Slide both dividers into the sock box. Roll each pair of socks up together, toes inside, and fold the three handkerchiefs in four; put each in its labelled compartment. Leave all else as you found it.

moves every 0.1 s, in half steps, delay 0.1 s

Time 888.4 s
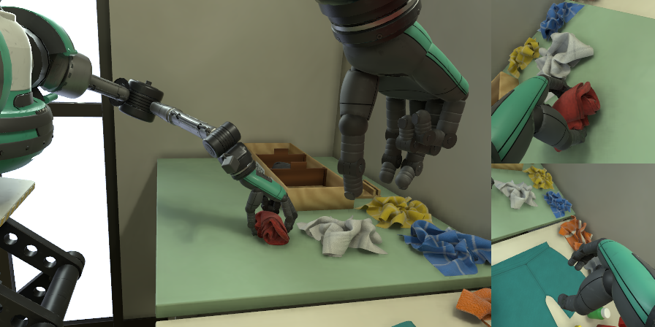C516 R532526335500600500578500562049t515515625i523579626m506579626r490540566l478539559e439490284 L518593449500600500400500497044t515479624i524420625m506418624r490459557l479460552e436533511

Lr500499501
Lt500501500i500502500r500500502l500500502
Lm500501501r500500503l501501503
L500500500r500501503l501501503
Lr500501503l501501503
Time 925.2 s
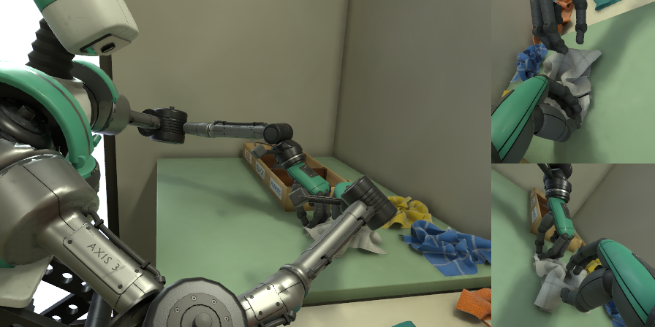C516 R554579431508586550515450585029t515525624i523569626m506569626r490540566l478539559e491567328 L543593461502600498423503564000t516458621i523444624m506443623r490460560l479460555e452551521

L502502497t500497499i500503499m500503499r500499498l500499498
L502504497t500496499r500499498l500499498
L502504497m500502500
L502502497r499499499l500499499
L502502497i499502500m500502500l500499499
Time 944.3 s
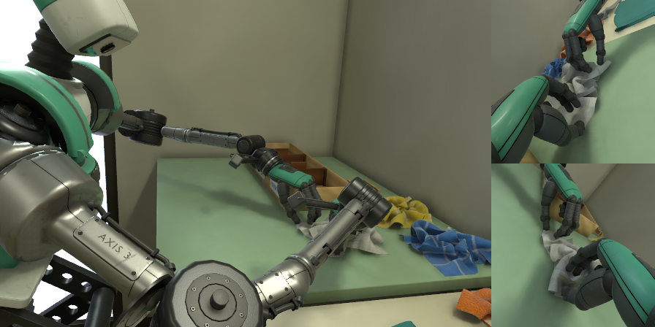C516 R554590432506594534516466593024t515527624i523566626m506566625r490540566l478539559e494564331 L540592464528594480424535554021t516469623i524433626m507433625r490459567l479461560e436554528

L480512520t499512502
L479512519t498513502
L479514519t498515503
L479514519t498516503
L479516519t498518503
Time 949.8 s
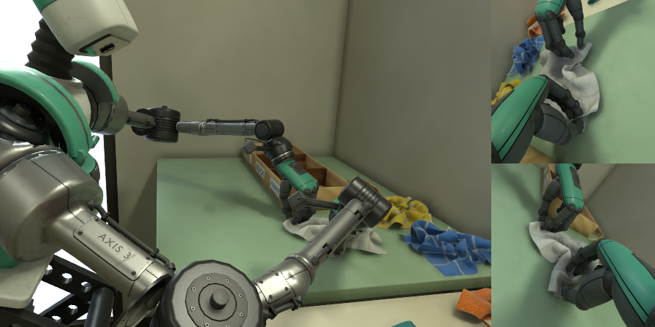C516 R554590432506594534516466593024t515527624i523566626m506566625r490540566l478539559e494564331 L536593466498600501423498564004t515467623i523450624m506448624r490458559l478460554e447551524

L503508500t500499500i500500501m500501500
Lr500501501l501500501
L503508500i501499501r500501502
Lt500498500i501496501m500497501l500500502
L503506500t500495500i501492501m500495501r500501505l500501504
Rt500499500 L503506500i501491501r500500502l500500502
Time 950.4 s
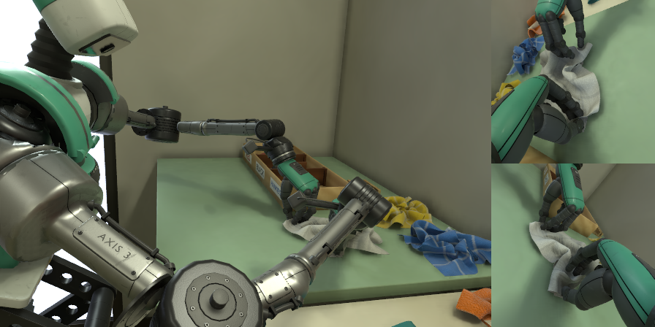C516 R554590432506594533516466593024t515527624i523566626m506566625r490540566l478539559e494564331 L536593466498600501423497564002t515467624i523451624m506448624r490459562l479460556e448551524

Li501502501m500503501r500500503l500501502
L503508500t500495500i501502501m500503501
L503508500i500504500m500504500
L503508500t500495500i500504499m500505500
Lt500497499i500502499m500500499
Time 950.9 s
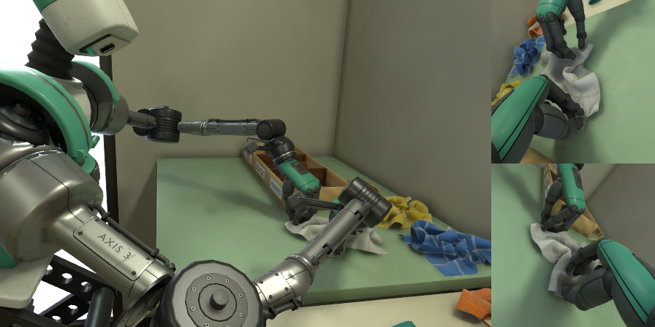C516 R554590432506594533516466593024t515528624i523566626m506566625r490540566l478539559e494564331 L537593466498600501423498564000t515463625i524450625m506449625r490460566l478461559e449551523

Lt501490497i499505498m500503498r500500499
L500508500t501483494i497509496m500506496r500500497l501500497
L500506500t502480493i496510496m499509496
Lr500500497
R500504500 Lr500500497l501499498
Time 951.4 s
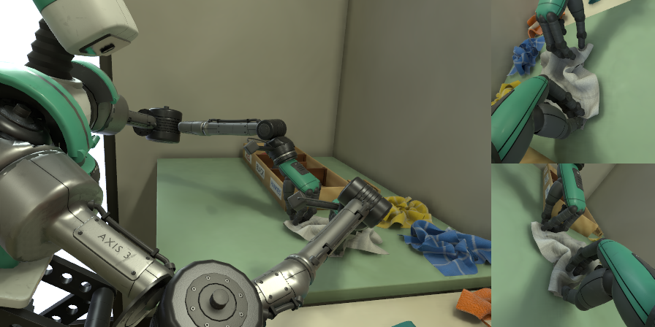C516 R554590432506594533516466593024t515528624i523566626m506566625r490540566l478539559e494564331 L537593466498600502423497564000t515462625i524451625m506450625r491460564l479461557e449551523

Ll501499498
Lr500500497l500500498
Rt500498501 Li498511496l500500498
Lr499500497l500500498
Li497510496l500499498
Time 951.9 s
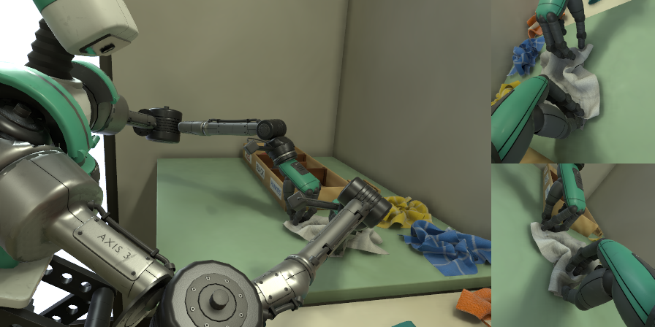C516 R554590432506594534516466593023t515528624i523566626m506566625r490540566l478539559e494564331 L537593465498600502423497564000t515462625i525452625m505451625r491460559l479460553e449551523

Lr500499498
Ll500499499
Lr500499499l500499499
L502502501r499499499
L502496501
L502492501r500498499
L502486501
Rt499497500 L498484503
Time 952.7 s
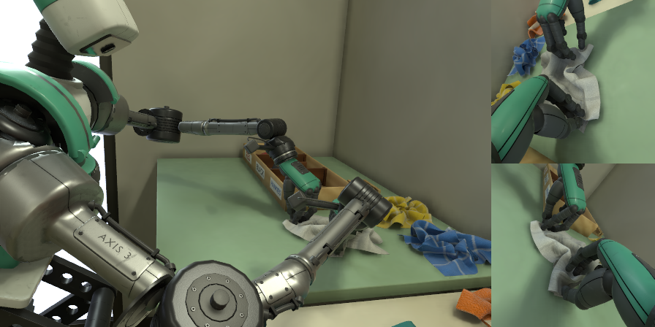C516 R554590432506594533516466593023t515528624i523566626m506566625r490540566l478539559e494564331 L537592466498600502423497564000t514462625i525452625m505451625r490458556l478459551e449551523

R500504500 L495480504
R500502500 L495478504
L498478503
R500504500 L498486503
L499494502
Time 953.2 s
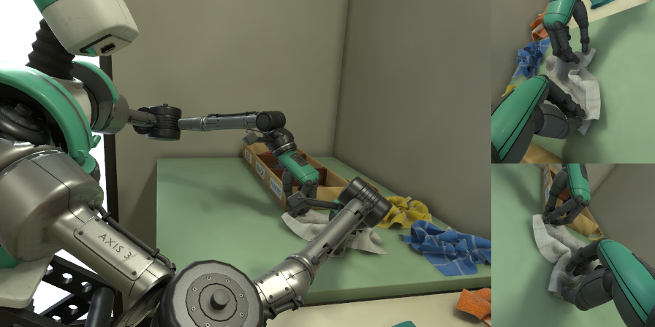C516 R554590432506594533516466593024t515527624i523566626m506566625r490540566l478539559e494564331 L536587466498600502423497564000t514462625i525452625m505451625r490457556l478459551e448549524

hold
hold
R500502500t500497501
R500500500 L500498500
R501490498 L498490503
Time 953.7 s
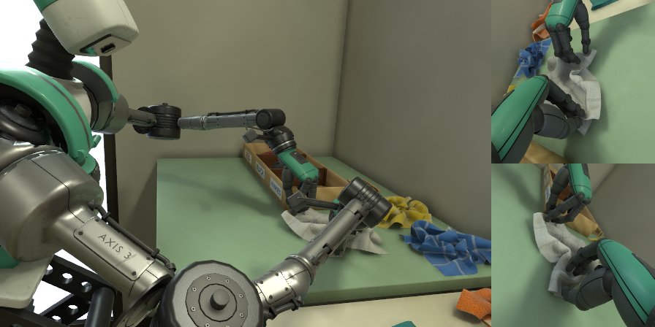C516 R554590432506594533516466593024t515527624i523566626m506566625r490540566l478539559e494564331 L536587466498600502423497564000t514462625i525452625m505451625r490457556l478459551e448549524

R502478497 L494480505
R502468497 L492476507
R501464496t500501500 L494474505
R501464496t500502499 L494474505
R500466493t500501499i500501499m500501500 L492474507500498500500
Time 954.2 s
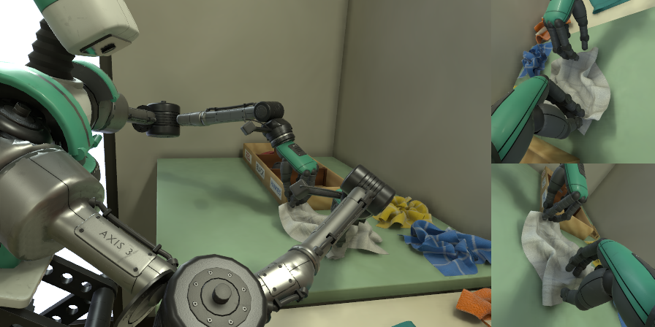C516 R554583431506594534516466593026t515525625i523566626m506566625r490540566l478539559e495563331 L535582468498600502423497564000t514462625i525452625m505451625r490457556l478459551e448548525

R499470482497502500500i500501500 L491468506500494500500
R497474470494502501500t500498500i500503500m500503500 L489458502500490500500
R496476462494502501500m500502500 L487452498498488499500
R496478462496502502500t500498500i500503500m500503500 L487454498500486497500
R496478462493502502500t500498500 L487454498500486497500
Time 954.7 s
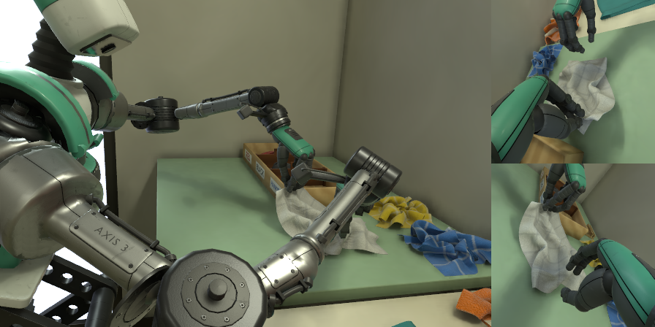C516 R554577425506595531517469593029t515525624i523569626m506569625r490540566l478539559e495559327 L532572468499600501419498559000t514462625i525452625m505451625r490457556l478459551e446545527

R496478462493502502500t500497500i500502500m500502500 L487454498500486500500
R496476462493502502500t500498500 L487454498500486500500e499478504
R496478462494502501500t500498500i500501500m500502500 L487452498498486499500e495476506
R497482468496502502500m500501500 L490450497498486499500
R498490476499502502500t500498500i500502500m500501500 L492446494500488500500
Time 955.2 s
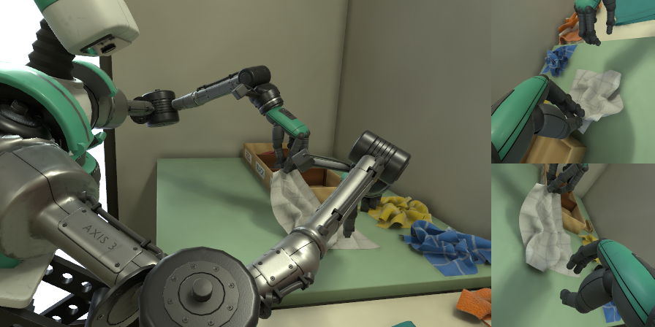C516 R552571415506596526520474594034t515522624i523571626m506572625r490540566l478539559e494556321 L529561468500600500412500548000t514462625i525452625m505451625r490457556l478459551e445540528

R498494479499502502500m500501500 L496444492500488500500
R500496480500502500500m500502500 L496442492500488500500
R500492480500502500500m500501500 L496444492502488501500
R499492482500502500500t500499500i500501500m500501500 L494442491502488501500
R497492480500502500500m500501500e493488482 L494444491500486500500
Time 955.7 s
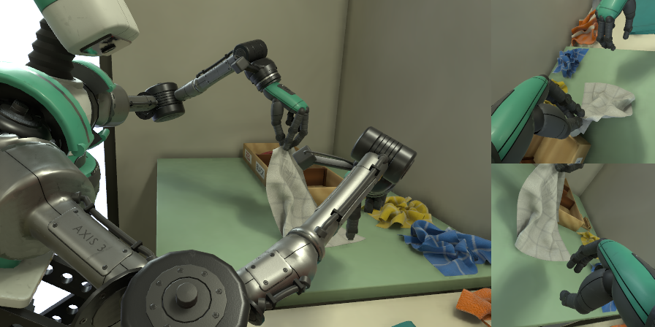C516 R552570410505597525521474594038t515521624i523573626m506574625r490540566l478539559e492555317 L528547466500600501408500538000t514462625i525452625m505451625r490457556l478459551e448535527

R499496482500502500500 L495446494500488500500
R500496487 L496466495500492500500
hold
L500500500
hold
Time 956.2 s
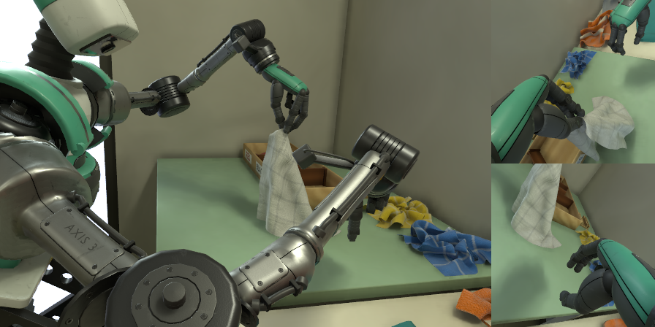C516 R552569407506597525522474594039t514520624i523574626m506574625r490540566l478539559e490553314 L527538465500600500405500532000t514462625i525453625m505451625r490457556l478459551e452531525

hold
L500498500
hold
hold
hold
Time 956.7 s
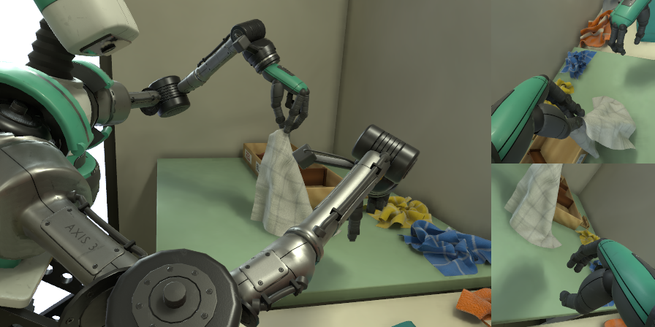C516 R552569407506597525522474594039t514520624i523574626m506574625r490540566l478539559e490553314 L527538465500600500405500532000t514462625i525453625m505451625r490457556l478459551e452531525

hold
hold
hold
hold
hold
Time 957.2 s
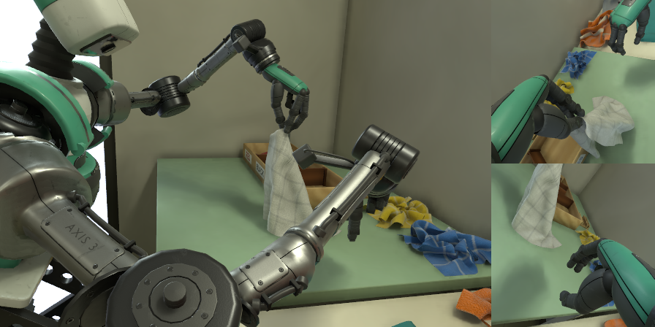C516 R552569407506597525522474594039t514520624i523574626m506574625r490540566l478539559e490553315 L527538465500600500405500532000t514462625i525453625m505451625r490457556l478459551e452531525

hold
hold
hold
hold
hold
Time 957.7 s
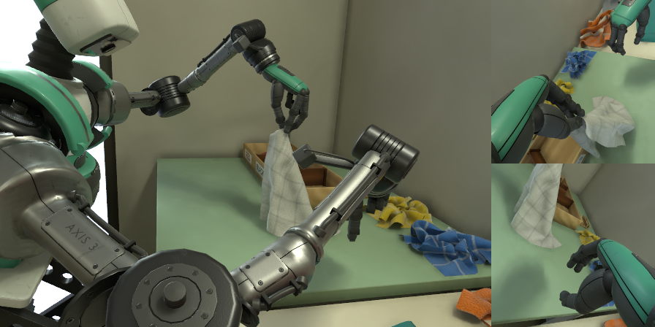C516 R552569407506597525522474594039t514520624i523574626m506574625r490540566l478539559e490553315 L527538465500600500405500532000t514462625i525453625m505451625r490457556l478459551e452531525

hold
hold
hold
hold
hold
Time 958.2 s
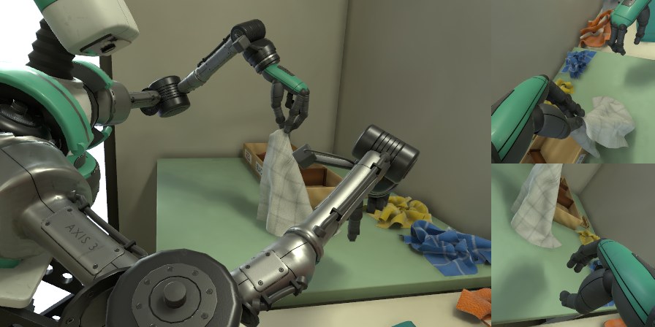C516 R552569407506597525522474594039t514520624i523574626m506574625r490540566l478539559e490553315 L527538465500600500405500532000t514462625i525453625m505451625r490457556l478459551e452531525

hold
hold
hold
R491498506497508500500m500499500 L510502507
R482498514494514501500 L522504514500498500500
R475496521494518501500 L529504519500496500500
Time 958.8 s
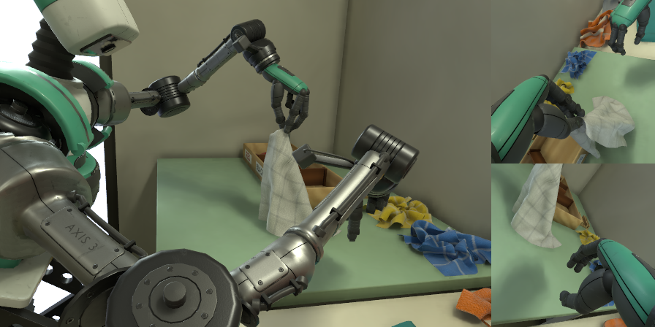C516 R552569407506597525524475594039t514520624i523574626m506574625r490540566l478539559e490553314 L528538465500600500405500532000t514462625i525453625m505451625r490457556l478459551e452531525

R475496521496518502500i500499500 L530504517
R476496519496516502500t501500500 L530504517500496500500
R475496521494516501500 L530506517
R471498526494520501500t500501500 L531512518501496498500
R466498532493522502500t500500501i500499500 L535522516501496498500
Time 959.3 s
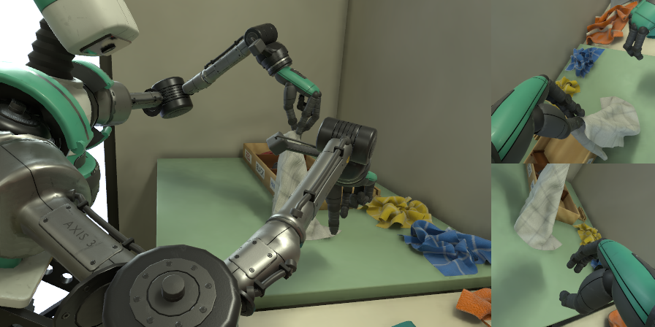C516 R546568412508598519538479590038t515520624i523573626m506574625r490540566l478539559e490551314 L535540470499600500404499529000t514462625i525453625m505451625r490457556l478459551e454531523

R465498534491522506500t500501500m500499500 L538526516501494498500
R464498535491522506500 L538528516498494499500e510504493
R465498534491524506500 L538526516500494500500e508502493
R464498535492524504500i500499500 L537526515
R467500535492524504500t500501500 L533532512501496498500
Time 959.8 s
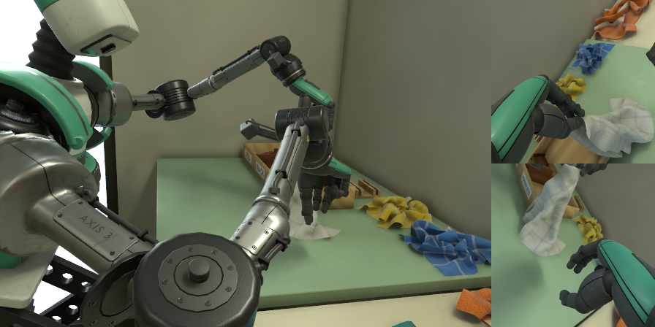C516 R537568420507599511556487582036t515521624i523572626m506573625r490540566l478539559e494551319 L545546474499600500403500525000t514462625i525453625m505451625r490457556l478459551e457533521

R469506535494522505500t500499500 L530542510
R471508536494522505500t500504499i500498499m500498499r500500499l501500499 L528544509498496499500
R473508537495524504500t500499500i501500500m500499500r500500501l501500500 L527546507500496500500
R473508537495524504500t500504500i500498500m500498500r500500499 L527546507501496498500
R472504534495522504500t500500501i500501501m500500501r500500501 L524542508501496498500
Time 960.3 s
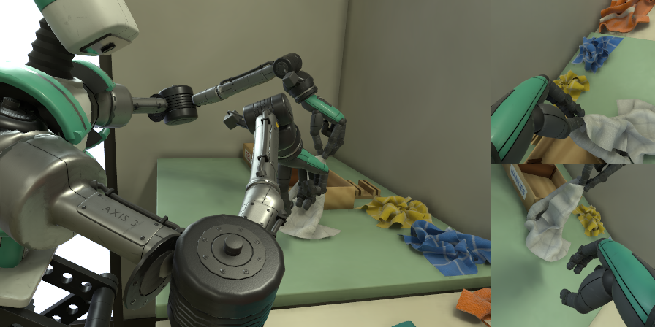C516 R530570429504600504572494569033t515523624i524570625m506571625r490540566l479539559e499551329 L553556476500600500402500522000t514462625i525453625m505451625r490457556l478459551e459536519

R482504521i500501500 L516526505
R491502508499506502500
R500500500
R498498499500500500500
R500498500
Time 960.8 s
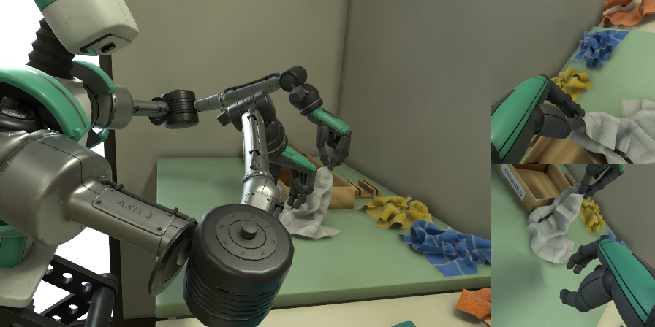C516 R526571433503600502579497561034t515523625i524571625m506571626r490540566l479539559e501551336 L556562477500600500402500520000t514462625i525453625m505451625r490457556l478459551e460538518

hold
R500500503500502500500i500499500m500499500
R499504524500514500500e510494530 L500500500
R500510550499528502500
R498512566499534502500
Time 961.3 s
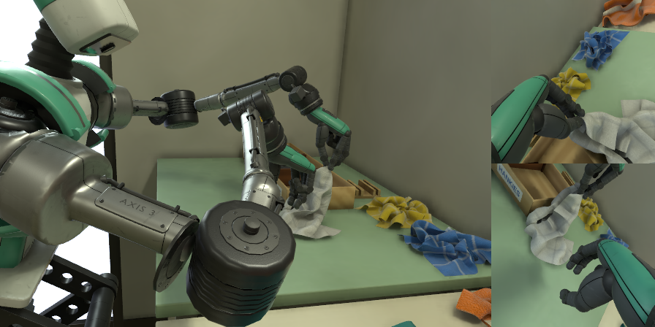C516 R526571436503600502582497557033t515523625i524571625m506571626r490540566l479539559e502551338 L556562477500600501402500520000t514462625i525453625m505451625r490457556l478459551e460538518

R500512567499536502500t500501500
R500512564499538502500
R500512564499538502500
R498512566499538502500
R501512566499536502500i500499500m500499500
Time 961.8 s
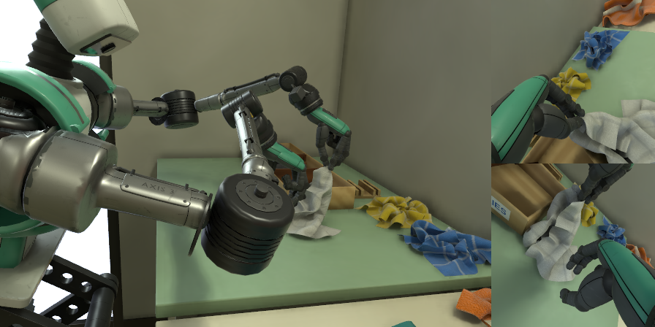C516 R526574452500600500596500528032t515523625i524571625m506571626r490540566l479539559e504551361 L556562477500600500402500520000t514462625i525453625m505451625r490457556l478459551e460539518

R508516556499534502500e486488579
R516522546500532500500e486488567
R522526541500530500500e486482559
R522526541502530501500t500501500e484476558
R522524541502530501500e480470560
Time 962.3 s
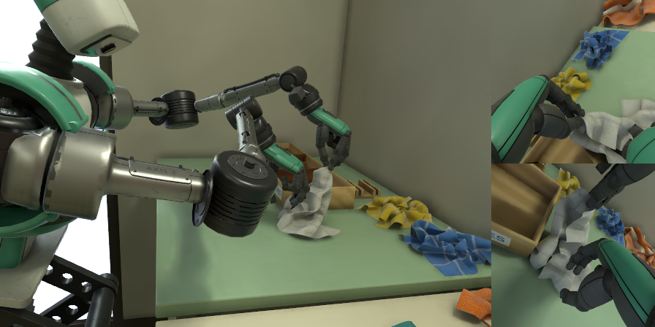C516 R530580465499600500600501499031t515523625i524570625m506570626r490540566l479539559e501548380 L556562477500600500402500520000t514462625i525453625m505451625r490457556l478459551e460539518

R519522539500528500500e477472558
R514514525500518500500e483480540
hold
hold
hold
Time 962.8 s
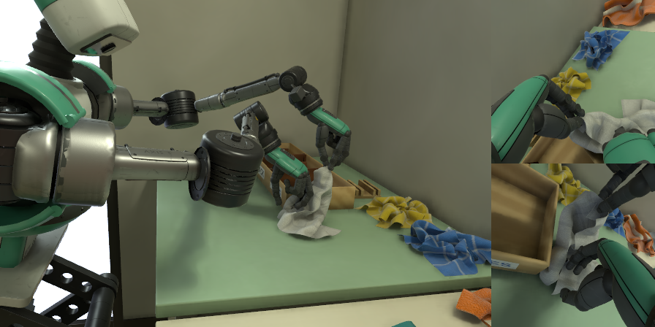C516 R533584472498600500599502483030t515524625i524570625m506570626r490540566l479539559e497542391 L556562478500600500402500520000t514462625i525453625m505451625r490457556l478459551e460539518

hold
R500508500500506500500
R501516498500512500500e497498508
R501522498500514500500e496496509
R501520498501514498500e496494509
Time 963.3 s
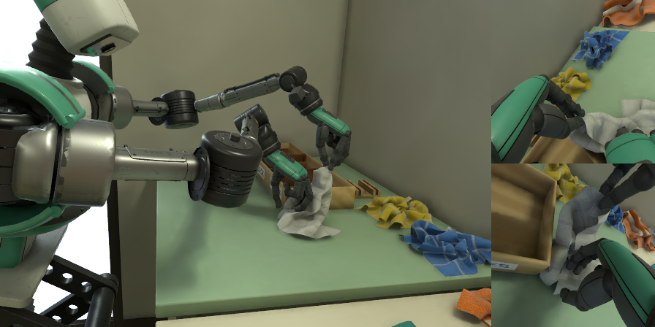C516 R533586472498600500598502478030t515524625i524570625m506570626r490540566l479539559e496543392 L556562477500600500402500520000t514462625i525453625m505451625r490457556l478459551e460539518

R500518500e497496508
R500516500500504500500e499496502
R500516500e502496501
R501514498e501496498
R500508500i500499500e500498497
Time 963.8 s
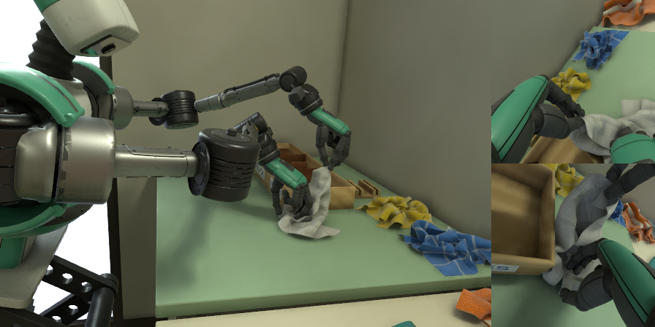C516 R534591472498600501596502473030t515524625i524570625m506570626r490540566l479539559e496541393 L556562477500600500402500520000t514462625i525453625m505451625r490457556l478459551e460539518

Re500498500
hold
hold
hold
Rm500500499
